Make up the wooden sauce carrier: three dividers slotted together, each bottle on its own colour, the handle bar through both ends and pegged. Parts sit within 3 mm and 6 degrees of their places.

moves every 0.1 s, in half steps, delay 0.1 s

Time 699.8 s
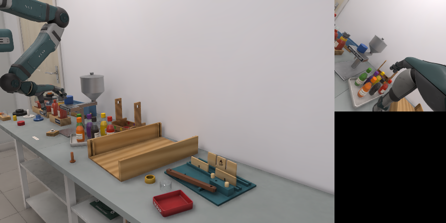C515 R367579574523589540552454572096t515488623i524605624m506606625e378483582

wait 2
Ri501500500
Ri502500500m501500500
Rm502500500
Rm502500500
hold
Ri501500500
hold
Rt500501500i501499500m500499500
R504500502498500498500t500511501i500485501m500488500
R507500507496498496500i500485501
R515502513493496491500t500515501i500487500m500488500
R524504520489494487500t500513500i500489500m500488500
R535506529486492483500t500513500i500488500m500488500
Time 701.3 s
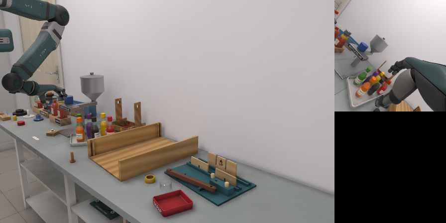C515 R370579576526589538548454575075t515501624i524590625m506594625e379481582

R545506534482490478500t500513500i500487500m500488500
R549506539480488476500t500511500i500495500m500488500
R549508539478486476500t500503500i500495500m500495500
R550508541478486476500t500502500m500495500
R551508539478486476500t500498500i500499500m500499500
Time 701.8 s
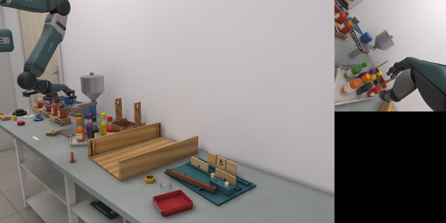C515 R382581585541587526531460586046t515516624i524577625m506578625e381470582

R549508539478486476500t500507499i500497499m500495499
R549508539478484476500t500503500i500499500m500498500
R549508539478484476500t500508499i500495500m500496499
R549508539478484476500t500499500i500501500m500501500
R551508539478484478500t500499500i500501500
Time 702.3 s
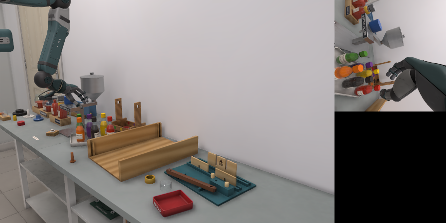C515 R396583595558580516510474596037t515521624i524573625m506573625e382463581

R551508539478484478500
R549508539480484478500
R549510539480484478500
R543516534480486480500
R536528527484488482500
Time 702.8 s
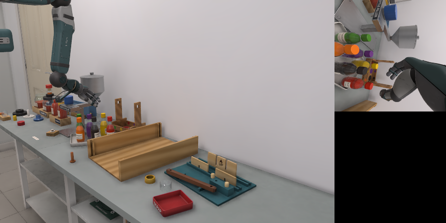C515 R410586605572569511492493599040t515519624i524575625m506575625e383461580

R524538518489492489500
R511542509494496495500
R502538502
R498526500
R498514500
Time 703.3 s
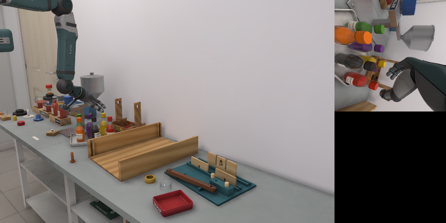C515 R414595608576565510487501599040t515519624i524575625m506575625e384469579

hold
hold
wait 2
R504506500t500501500
R510514501500502498500t500505500i500498500m500498500
R520526502t500500501i500501500m500501500
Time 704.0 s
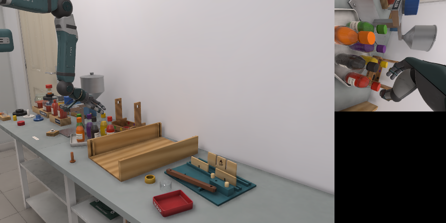C515 R414597609576565510487500599040t515520624i524575625m506575625e384471579

R526536500500504500500t500499500i500499500m500499500
R528536501502506500500
R526530502
R518520502500502500500
R512512501
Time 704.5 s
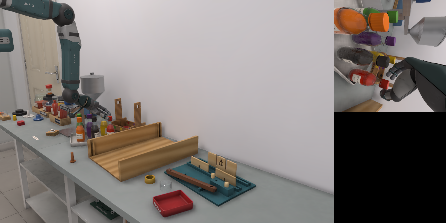C515 R421605609577564507491500600039t515519624i524573625m506574625e386480577

R506506501
hold
R500500500500500500500
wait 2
Rt500504500i500496500m500496500
hold
Rt500504500i500496500m500496500
Rt500504500i500496500m500496500
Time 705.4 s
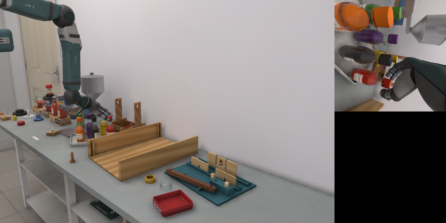C515 R422606609577564507491500600034t515522624i524571625m506571625e387481576

Ri500496500m500496500
Rt500503500i500496500m500496500
Rt500504500i500496500m500496500
Ri500496500m501496500
Rt500504500i500496500m501496500
Rt500499500i500495500m500501500
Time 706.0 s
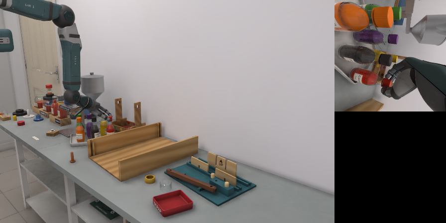C515 R422606609577564507491500600022t515527624i524564625m506565625e387481576

Rt500503500i500499500m500499500
Rt500508498i499498499m499497499
Rt501514496i499496498m500494498
Ri499495498
Rt501513497i499493498m500493498
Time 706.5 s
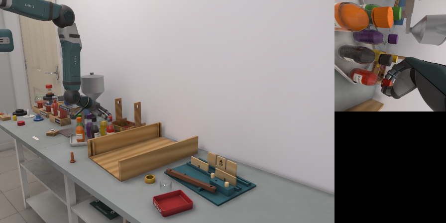C515 R422606609577564507491500600019t515529624i524563625m506564625e387481576

hold
hold
hold
hold
R500488500
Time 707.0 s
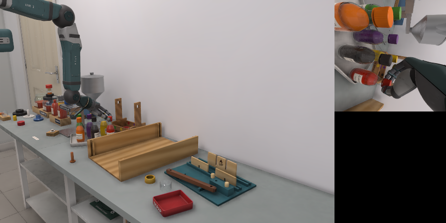C515 R422606609577564507491500600018t515529624i524562625m507563625e387481576

R500476500
R498456498
R493444487
R476452460500502500500
R454474431
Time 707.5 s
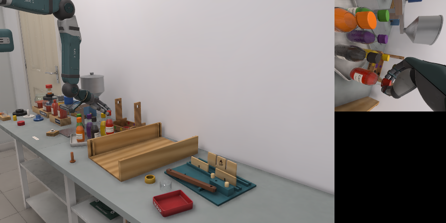C515 R421597607577564507491500600018t516529624i524562625m507563625e387473577

R437492422
R427498425
R416502432500496500500
R411506442500492500500
R416512450500490500500
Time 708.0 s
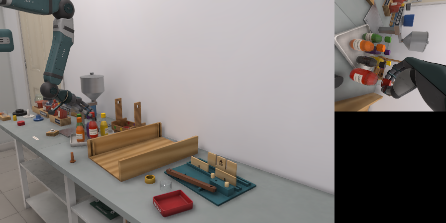C515 R402595588576564508490500599018t516529624i524562625m507563626e386473578

R427520459500490500500
R452534473500492500500
R475542486
R492536495
R498522500
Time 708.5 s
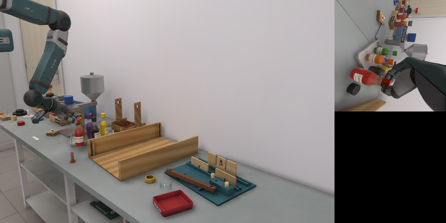C515 R388603581575564513483500599018t516529624i524562625m507563626e381486580

R500510500
hold
R500500500
hold
hold
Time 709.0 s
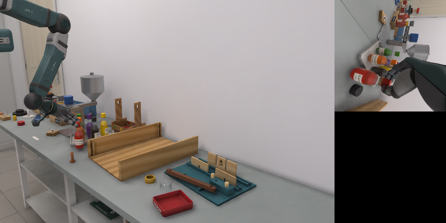C515 R388605581575564513483500599018t516529624i524562625m507563626e380489579

R500502500
R500504500
R500506500498500502500
R500508502
R500508502498500502500
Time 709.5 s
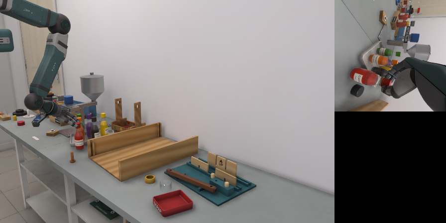C515 R388606581575565512483500599018t516529624i524562625m507563626e380490579

R500506500
hold
hold
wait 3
Rt500506498i500497499m500496498
Rt501500500i500500501m500499500
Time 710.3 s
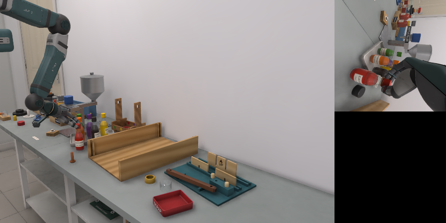C515 R388607581575566512483501599018t516529624i524562625m507563626e380490579

Rt500498500i500502500m500502500
Rt500496500i500505500m500505500
Rt500491500i500510500m500512500
Rt500479500i500521500m500519500
Rt500484500m500517500
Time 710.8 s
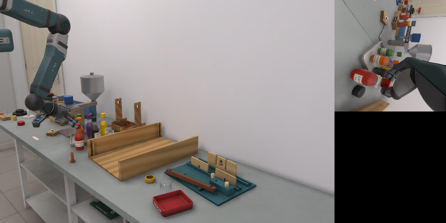C515 R388607581575566512483501599028t515524624i524567625m507568625e380490579

hold
hold
hold
hold
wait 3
R498496500
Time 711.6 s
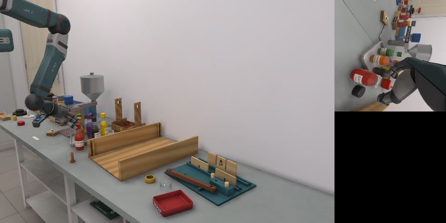C515 R388607581575566512483501599062t515508624i524585625m507585626e380490579

R494488499500498500500
R488472499
R484452499500496500500
R490434501500498502500
R503420508502502504500
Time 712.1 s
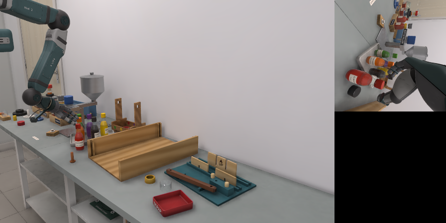C515 R386600581574566514481501598062t515508624i524585625m507585626e379485581

R528428523503510510500
R554456541504518518500
R573480555504524522500
R581490560506526525500
R581492560506526525500
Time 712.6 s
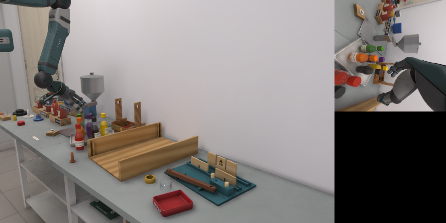C515 R397587590565576506495496600062t515508624i524585625m507585626e383463580

R579492560506526525500
R579494560506526525500
R581494562508526525500
R583494562508526525500
R583494560506526525500
